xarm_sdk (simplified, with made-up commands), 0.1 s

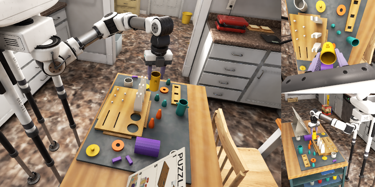R 735 16 233, 1 0 -100, 95 32 1, 44. Base. Camera 748 -619 672, -9 75 -66, 98 17 7
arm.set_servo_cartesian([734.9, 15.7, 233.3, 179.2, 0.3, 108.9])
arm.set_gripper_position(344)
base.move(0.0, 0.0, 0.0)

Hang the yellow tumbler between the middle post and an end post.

arm.set_servo_cartesian([702.2, 52.7, 253.3, 179.9, 0.2, 103.9])
arm.set_gripper_position(269)
